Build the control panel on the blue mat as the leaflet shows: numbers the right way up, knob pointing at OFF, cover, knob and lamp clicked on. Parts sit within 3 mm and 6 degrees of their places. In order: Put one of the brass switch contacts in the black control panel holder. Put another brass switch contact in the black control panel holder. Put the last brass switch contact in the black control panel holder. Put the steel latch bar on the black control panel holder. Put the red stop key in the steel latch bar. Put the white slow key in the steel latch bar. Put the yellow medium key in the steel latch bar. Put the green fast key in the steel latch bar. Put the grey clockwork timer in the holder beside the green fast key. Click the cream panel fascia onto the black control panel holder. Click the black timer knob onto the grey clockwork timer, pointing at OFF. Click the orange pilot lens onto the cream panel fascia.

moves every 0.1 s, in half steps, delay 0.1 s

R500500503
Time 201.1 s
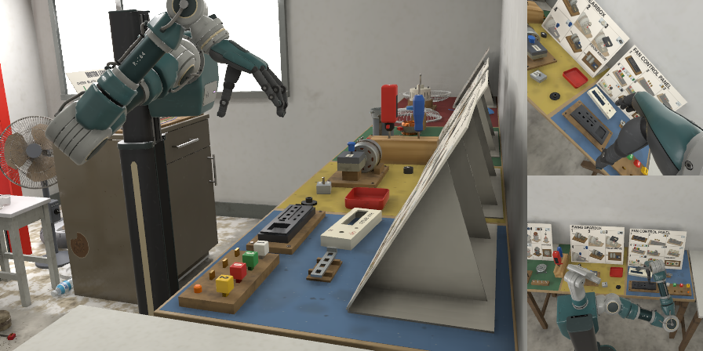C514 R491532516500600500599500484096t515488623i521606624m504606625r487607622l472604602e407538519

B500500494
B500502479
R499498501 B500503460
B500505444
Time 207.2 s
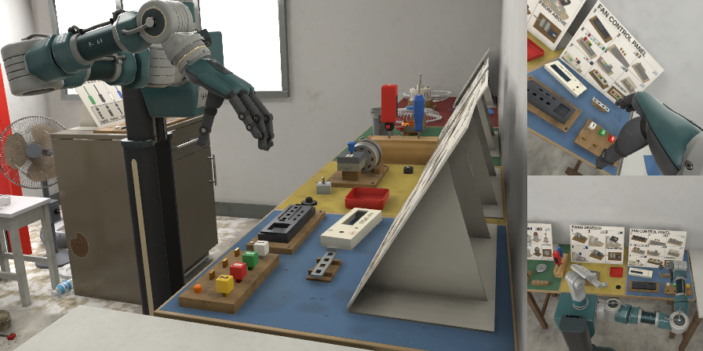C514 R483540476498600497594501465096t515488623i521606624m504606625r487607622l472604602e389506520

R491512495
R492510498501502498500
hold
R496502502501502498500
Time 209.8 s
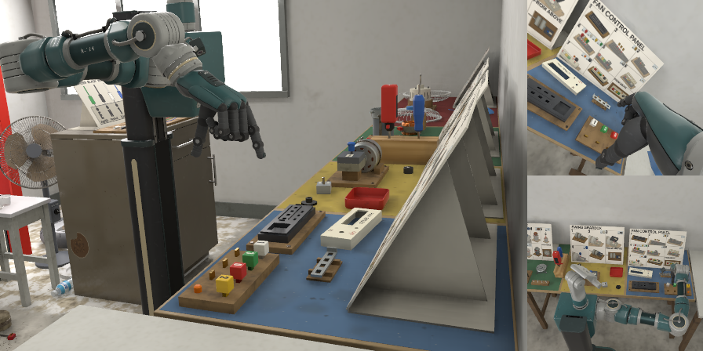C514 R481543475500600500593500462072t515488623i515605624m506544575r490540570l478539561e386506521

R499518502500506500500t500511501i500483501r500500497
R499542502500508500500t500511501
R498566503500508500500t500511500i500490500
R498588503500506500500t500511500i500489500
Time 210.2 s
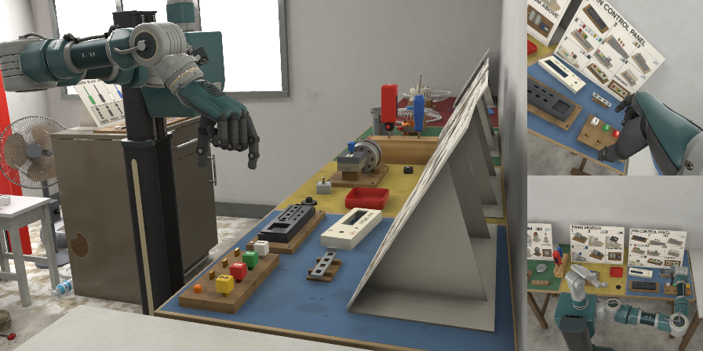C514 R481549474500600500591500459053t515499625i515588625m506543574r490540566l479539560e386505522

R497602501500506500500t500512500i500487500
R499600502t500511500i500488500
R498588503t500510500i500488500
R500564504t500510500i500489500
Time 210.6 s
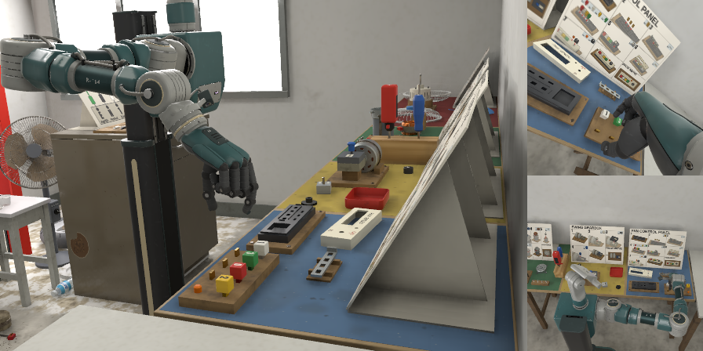C514 R480568474500600500590500456032t515512625i515574625m506543574r490540566l479539560e386505521

R500542504t500509500i500489500
R501524503t500510500i500495500
R499512502t500511500i500496500
R499504502t500501499i500497499
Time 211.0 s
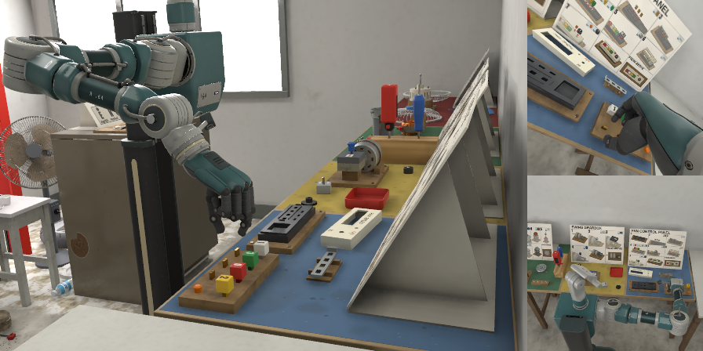C514 R480577474500600500590500456015t515523625i515563626m506543574r490540566l479539560e388505520

Rt501511497i502486496m500500499r500500498l500500499
R500500504t500503500i500499500m500501500r500500499l500499500
hold
Rt499500501i499507502m500500501r500500501
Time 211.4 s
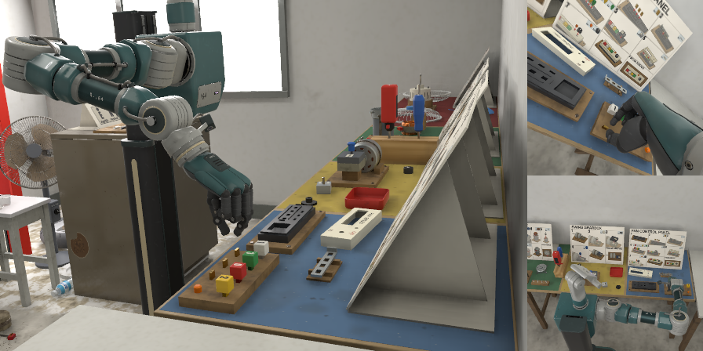C514 R480577474500600500590500456006t516531624i516559625m506544574r490540565l478539560e388505520

Rt500510497i501491497m500500499r500500499l501500499
Rt500501500i500502500m500499500r500500501l501500500
hold
Ri499507502m500500501
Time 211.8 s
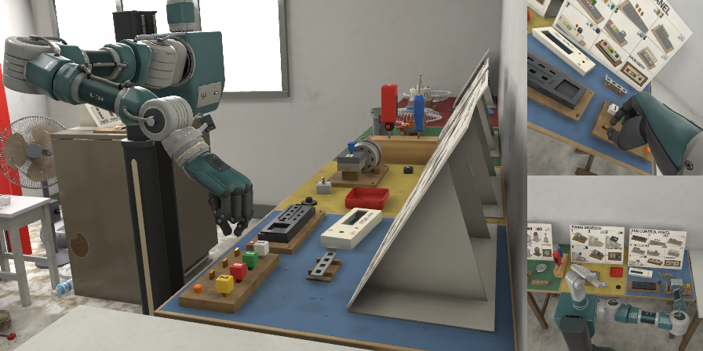C514 R480577474500600500590500456000t515535623i516557624m506544574r490540566l479539559e388505520

hold
hold
R501496503
hold
R502496501
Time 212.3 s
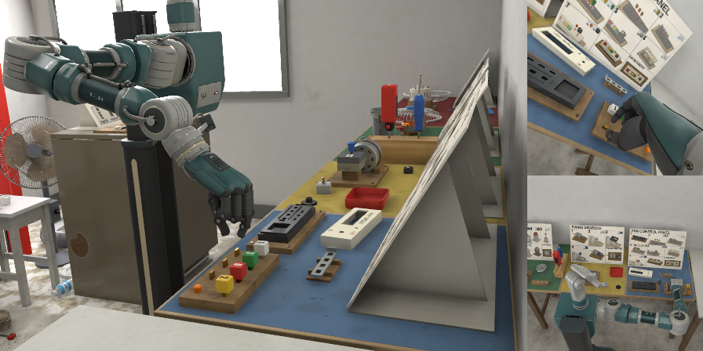C514 R480577474500600500590500456007t515532624i516562626m506544575r490540566l479539560e388505520

R499498502
R499498502
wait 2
R500502504
R501506505500502500500
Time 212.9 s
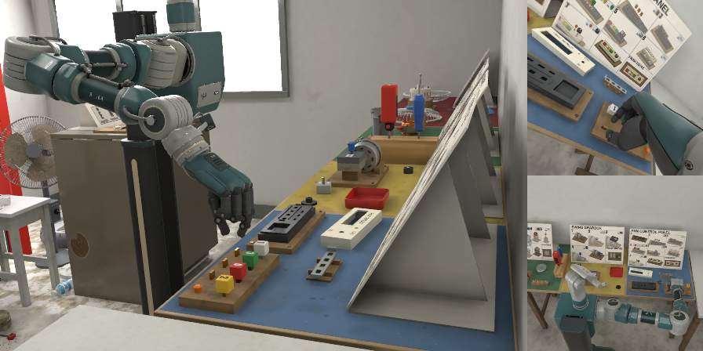C514 R480577474500600500590500456007t515532624i516562626m506544575r490540566l479539560e388505520

R501508505
R500508504500502500500
R500508504500502500500
R499508506
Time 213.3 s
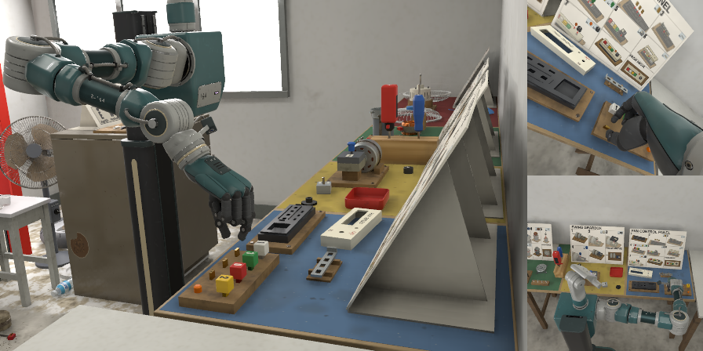C514 R480579474500600500589500455007t515532624i516562626m506544575r490540566l479539560e389505520

R501508505
R500508504
R501510503
R499508502
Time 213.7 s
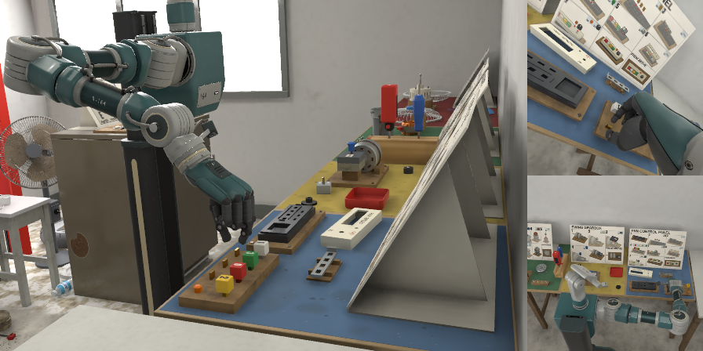C514 R480581475500600500589500454007t515532624i516562626m506544575r490540566l479539560e389505519

R499506502
hold
R500498504
hold
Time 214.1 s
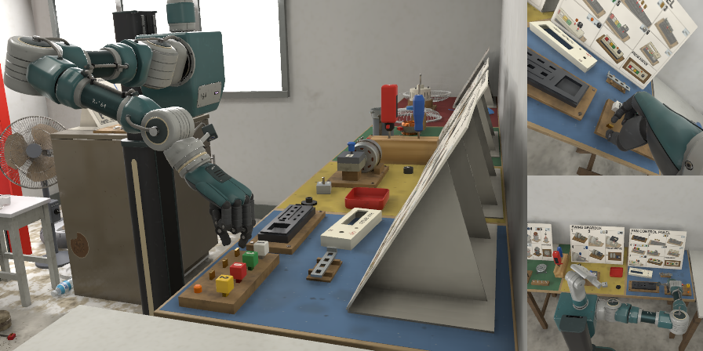C514 R480582475500600500589500454007t515532624i516562626m506544575r490540566l479539560e390505519

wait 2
Rt500504500i500496500
Rt500505500i501495500
Rt500505500i501494500
Rt500505500i501494500
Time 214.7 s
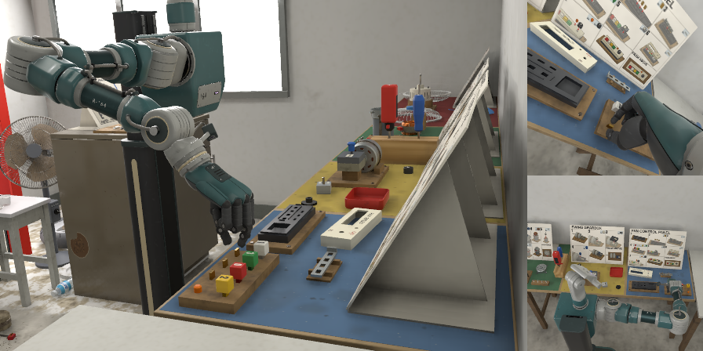C514 R480582475500600500589500454002t515534624i516559626m506544575r490540566l479539560e389505519

Rt499504500i500495500
Rt499504500i500495500
Rt500505500
Rt501504499i501495499m500500499r500500499
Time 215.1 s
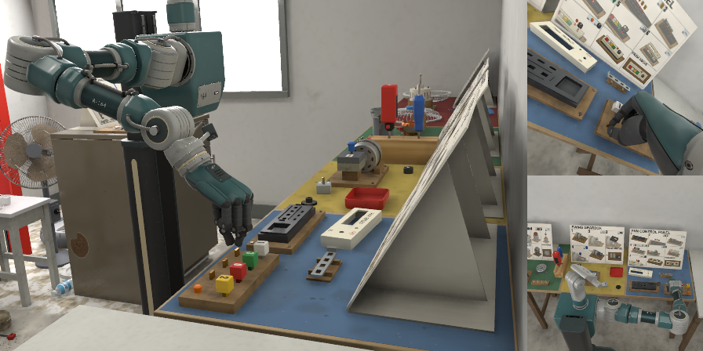C514 R480582475500600500589500454000t515539624i516553626m506544575r490540566l479539560e389505519

Rt501508497i501491497m500500497r500500497l500500498
Rt501505498i501494498l500500497
Rm500500497r500500497
Rm500500497
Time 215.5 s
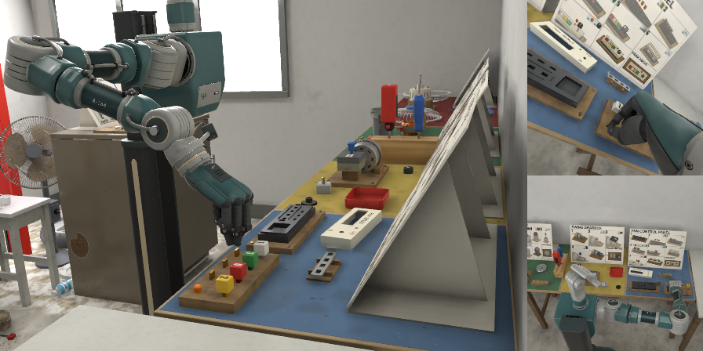C514 R480582475500600500589500454000t515540624i517551626m506544572r490540564l479539558e389505519

Rt501503499i501497499m500500498l500501499
Rt500498499i500503500m500500501r500500501l500500501
Rt500492500i499509500m500500504r500500502l500500502
Rt500491500i499511500m500500504
Ri499508500m500500503r500500502l500500502
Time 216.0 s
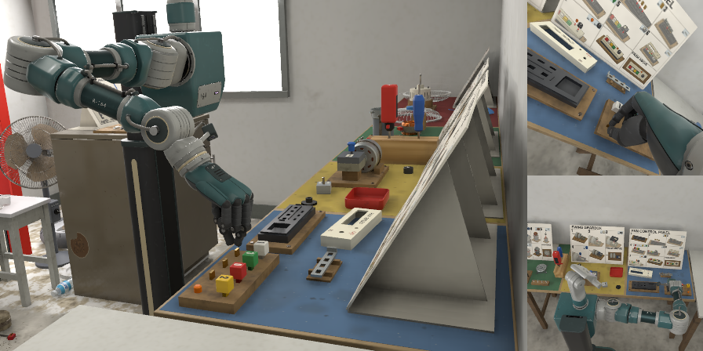C514 R480582475500600500589500454000t515538624i517554625m506544571r490540564l479539558e389505519

Rt500497500i499504500
hold
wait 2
R502500501
R503500499
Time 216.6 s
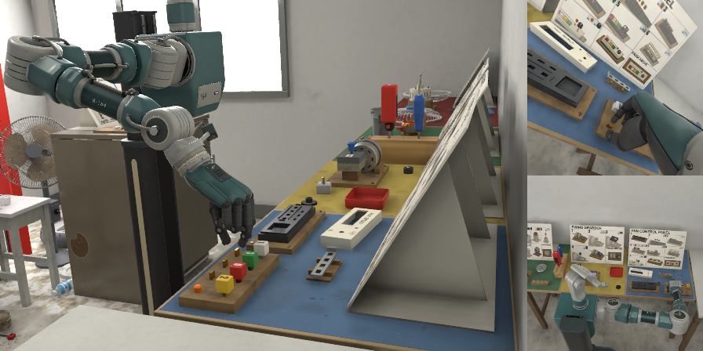C514 R480582475500600500589500454007t515531624i515562625m506544574r490540565l478539559e389505519

R504498498500498500500
R504498498
R504498498500498500500
R503498499500498500500
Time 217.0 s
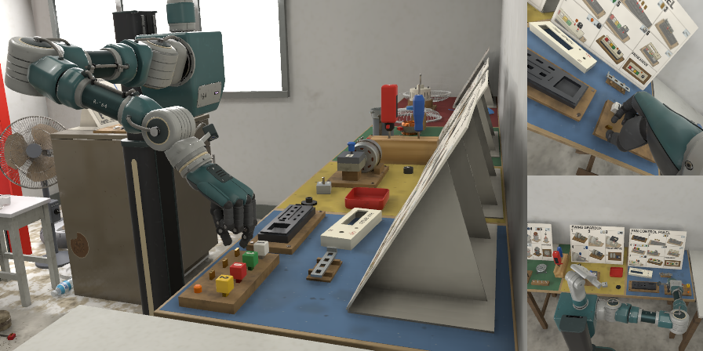C514 R481582474500600500589500455007t515531624i515562625m506544574r490540565l478539559e390506519

hold
R501498503
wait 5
R499502502
R499504502
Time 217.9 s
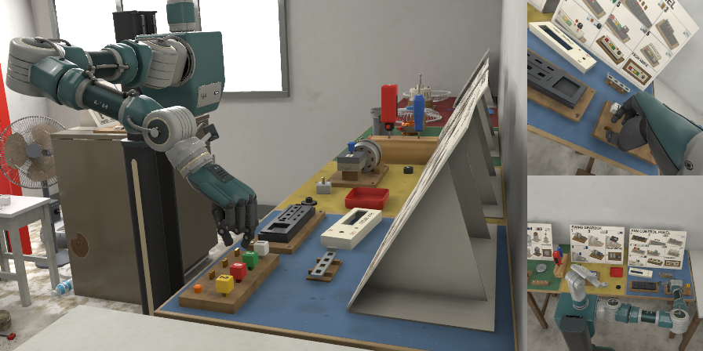C514 R481582473500600500590500456007t515531624i515562625m506544574r490540565l478539559e391506518

R499506502
R501504503498498499500
R501506503
R500508504
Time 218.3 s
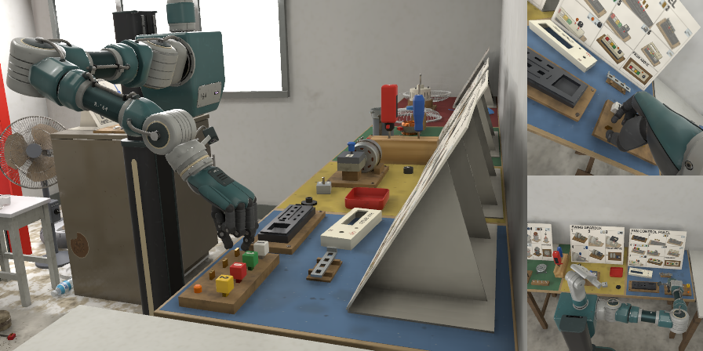C514 R482583473500600500590500457007t515531624i515562625m506544574r490540565l478539559e391506518

R498510503
R498508503
R501504503
hold
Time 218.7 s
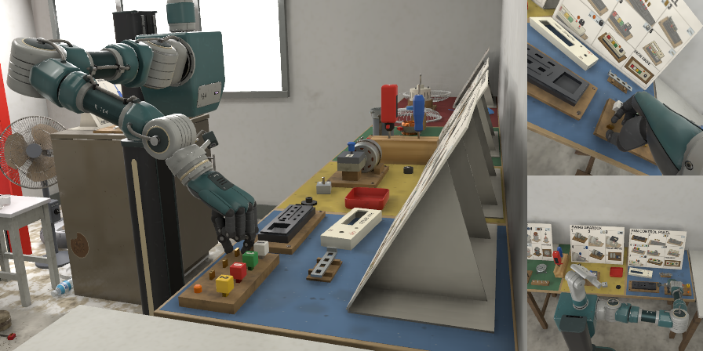C514 R481585473500600500590500457007t515531624i515562625m506544574r490540565l478539559e392506518

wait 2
Rt500503500i500497500
Rt500505500i500496500
Ri500496500
Rt500504500i501495500
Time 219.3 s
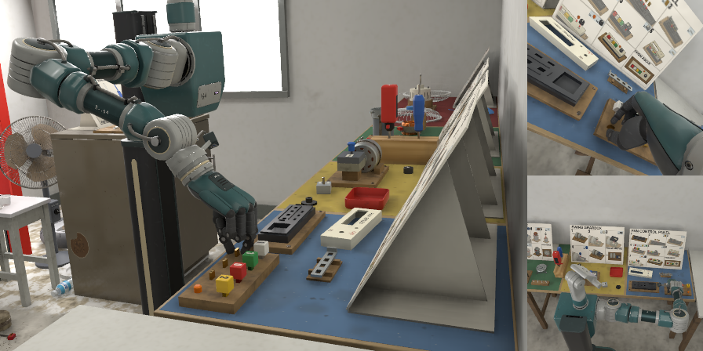C514 R482585473500600500590500457001t515535624i516559626m506544574r490540565l478539559e392506518

Rt500504500i501495500
Rt500504500i501495500
Rt500504500i501495500
Rt500501499i500497499
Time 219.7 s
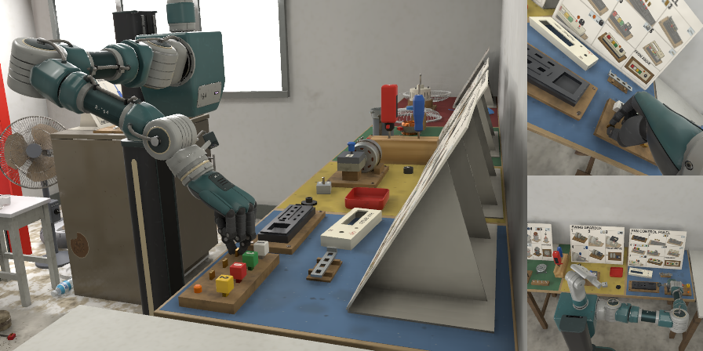C514 R482585473500600500590500457000t515538625i516555626m506544574r490540565l478539559e392506518

Rt501505498i501493497m500500498r500501499l500501498
Rt501506498m500500497r500500497l501500497
Rt501508498i501493498m500500497l501501497
Ri501494498m500500497r500500497l501501498
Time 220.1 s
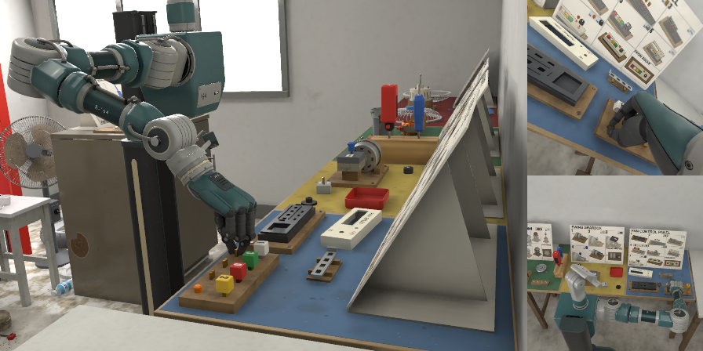C514 R481585473500600500590500457000t515538624i517553625m506544572r490540564l479539557e392506518

Ri501493498m500500497r500500497l500500498
Rm500500497l500500498
Rt500506498m500500497r500501498l500500498
hold
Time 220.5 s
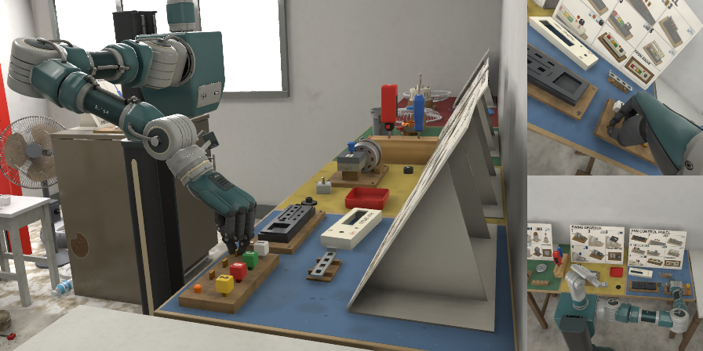C514 R481585473500600500590500457000t515539624i517554626m506544569r491540561l479540555e392506518

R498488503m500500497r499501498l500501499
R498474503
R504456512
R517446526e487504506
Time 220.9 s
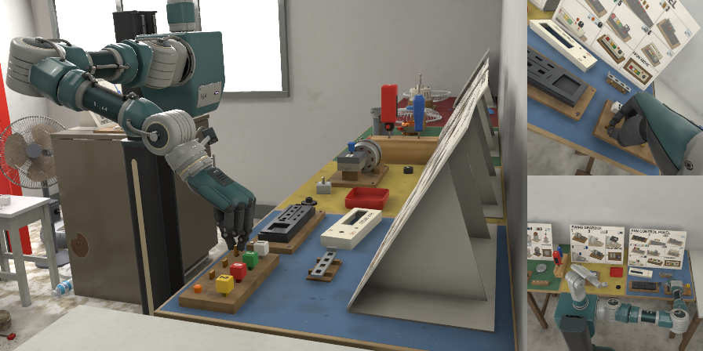C514 R482581474500600500590500457000t515539624i517553626m506544565r490541559l478541553e390505519

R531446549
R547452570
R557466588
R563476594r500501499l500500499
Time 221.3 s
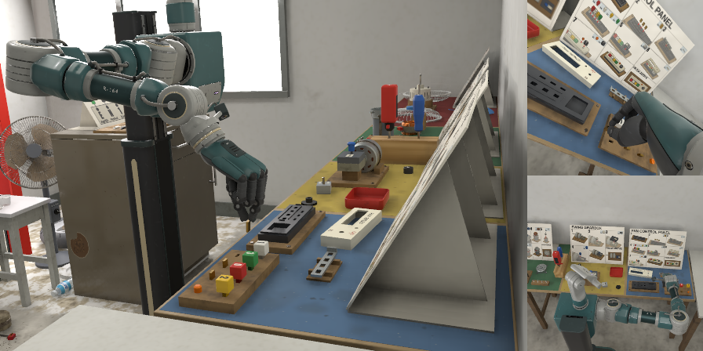C514 R489572484500600500590499457000t515540624i517551625m506544565r490541559l478541553e390506519

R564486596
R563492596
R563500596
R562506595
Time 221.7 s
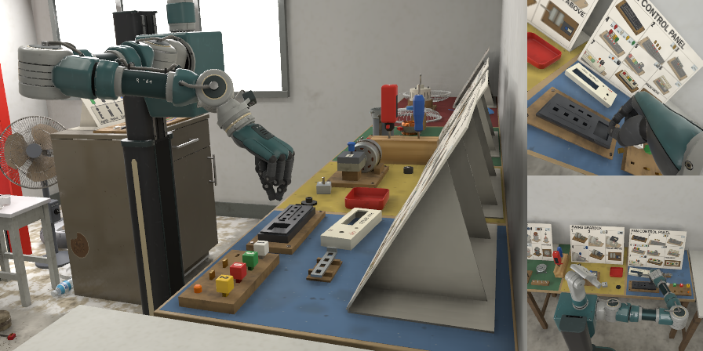C514 R502570502500600500590500457000t515540624i517551625m506544565r490542558l478541552e397508515

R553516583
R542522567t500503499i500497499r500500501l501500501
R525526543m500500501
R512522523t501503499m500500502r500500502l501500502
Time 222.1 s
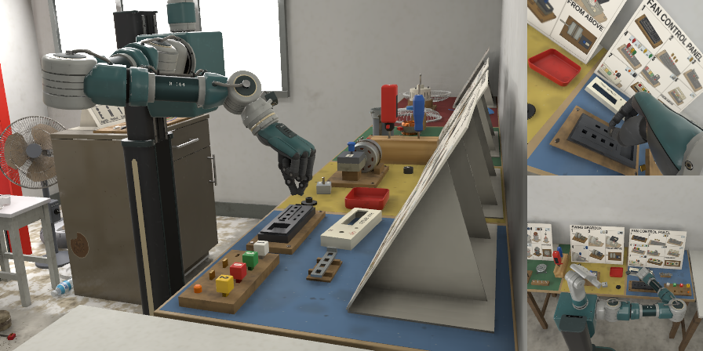C514 R512574517500600500590500457000t515540624i517551625m506544565r490542558l478541553e409513511

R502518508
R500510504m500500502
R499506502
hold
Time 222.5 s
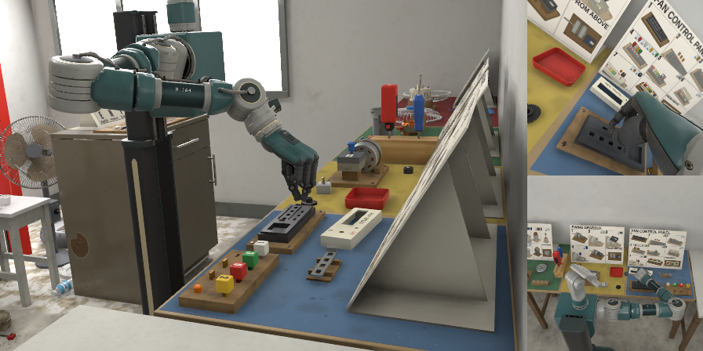C514 R513577519500600500590500457000t515540624i517552625m506544568r490542560l479541554e411514510

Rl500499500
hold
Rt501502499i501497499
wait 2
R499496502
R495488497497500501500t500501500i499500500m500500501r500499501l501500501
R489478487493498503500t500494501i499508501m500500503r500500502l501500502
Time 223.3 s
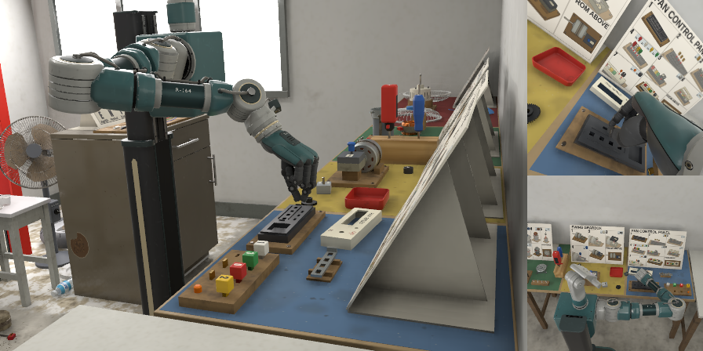C514 R513577518500600500590500457000t515539624i517551625m506544568r490542560l478540554e411514510

R476472467490498505500t500487501i498515501m500500505r500500502l501498503
R463474445484498507500t500486501i499516500m500500505r500500502
R449482425480496509500t500490500r500500502l500499502
R444492415478496510500r500500502
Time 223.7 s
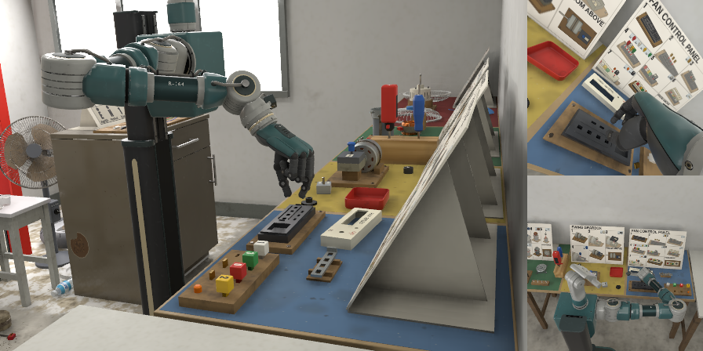C514 R507572510496600492591500458013t515527625i516566626m506544573r490541563l479538557e405511512

R441502411479496508500r500500502
R442510414479496508500r500500502l500501501
R444522418479496508500
R451532426481496508500r500499501l500501501e475496511
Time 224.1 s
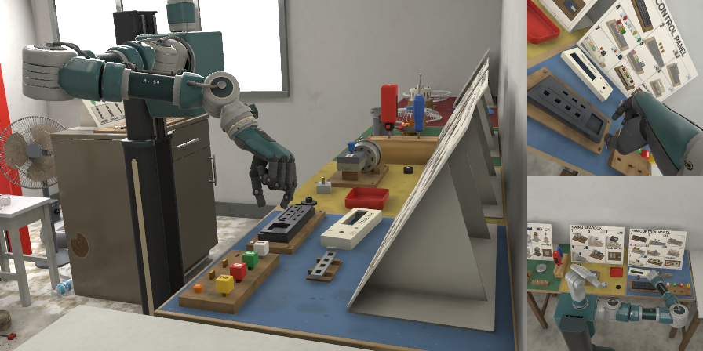C514 R497572493491597479592500460017t515525624i516569625m506544574r490541565l479538558e398508515

R461540444485496505500r500499501
R475542464491498504500
R486538485
R498526496
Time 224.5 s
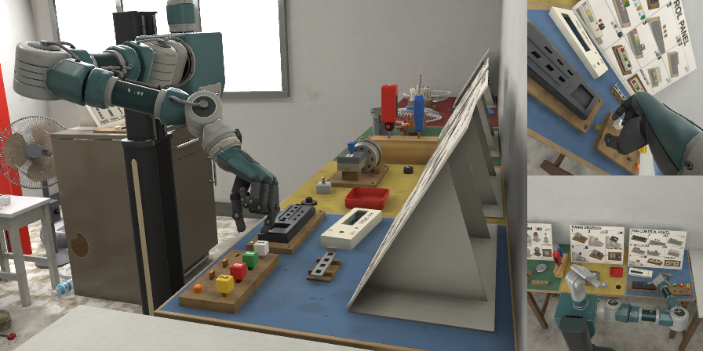C514 R488580481487594469593500463017t515524624i516569625m506544574r490540566l478539559e395508516

R501516503
R500508504
R498504503
hold
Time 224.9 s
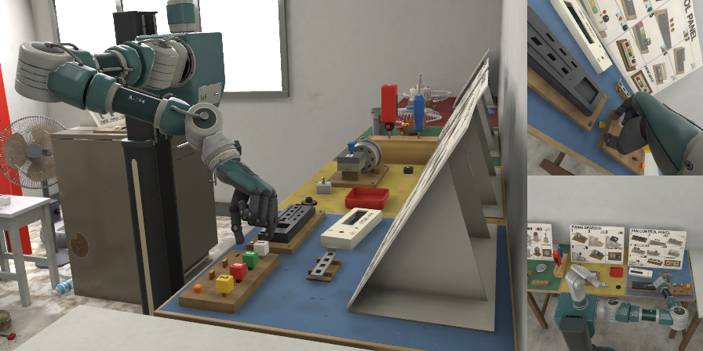C514 R488584480487594469593500463017t515524624i516569625m506544574r490540566l478539559e396508516

hold
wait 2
R501500503
R501504503498504499500
R499506502498506499500
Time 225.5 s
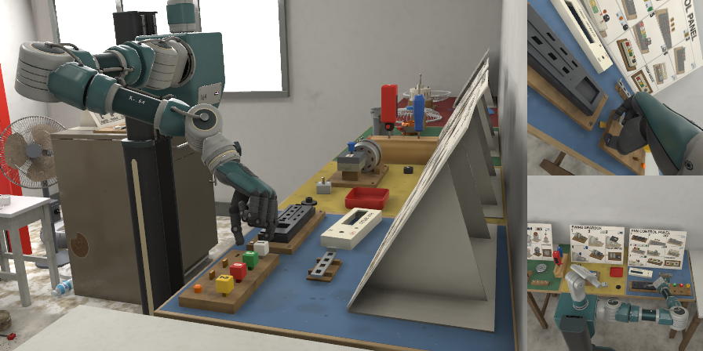C514 R488585480487594468593500462017t515524624i516569625m506544574r490540566l478539559e396508516

R499508502500508500500
R499508502500508500500
R500508504500506500500
R498508503500504500500
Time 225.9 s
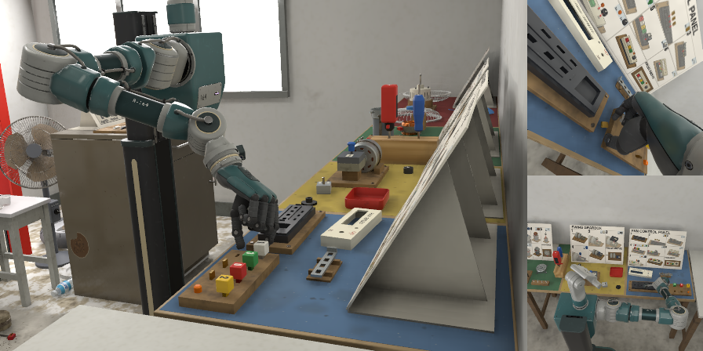C514 R488587480486594469591500458017t515524624i516569625m506544574r490540566l478539560e397509515

R498510503
R499510502500502500500
R501510503
R501510503
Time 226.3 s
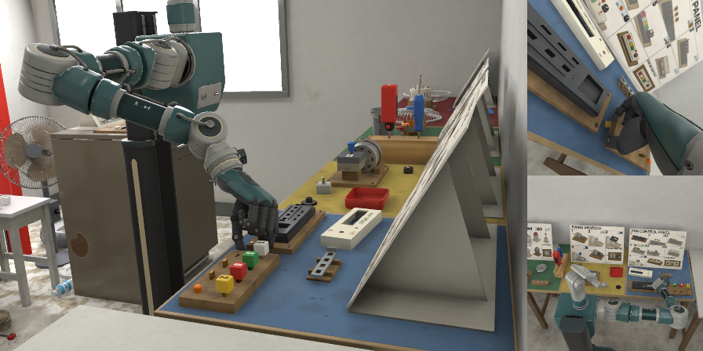C514 R488589480485594469590500456017t515524624i516569625m506544574r490540566l478539560e398509515

R499510502
R499498502
Ri499501500
hold
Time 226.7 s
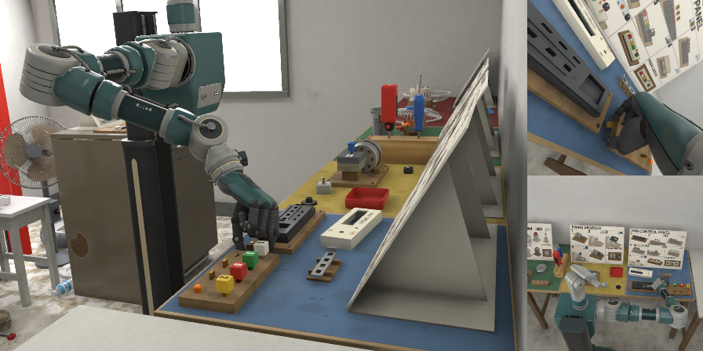C514 R488589480485594469590500456017t515524624i515569625m506544574r490540566l478539560e399510515

hold
Ri500501500
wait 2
R498498503
R495496504
R491496507
R489498507
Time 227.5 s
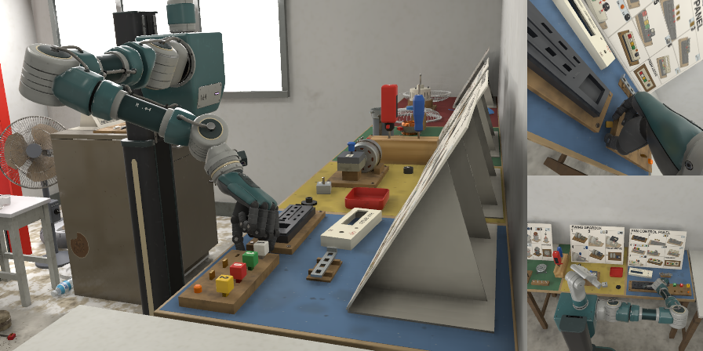C514 R488589480485594469590500456018t515524624i515569625m506544574r490540566l478539560e398510515

R486498508
R486498508
R483498509
R483500509
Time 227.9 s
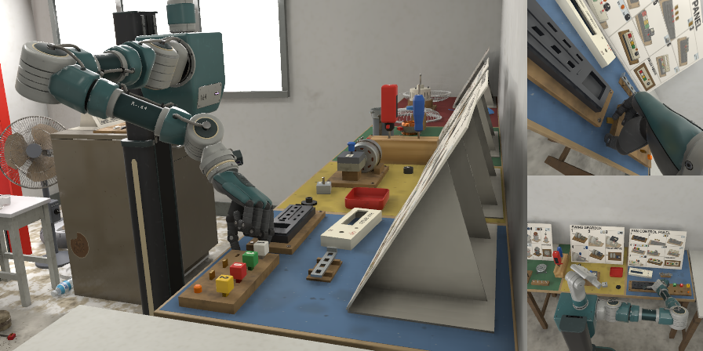C514 R485589481485594469590500456018t515524624i515570625m506544574r490540566l478539559e396508516

R483500509
R483500509i500499500
R482498510
R482498510
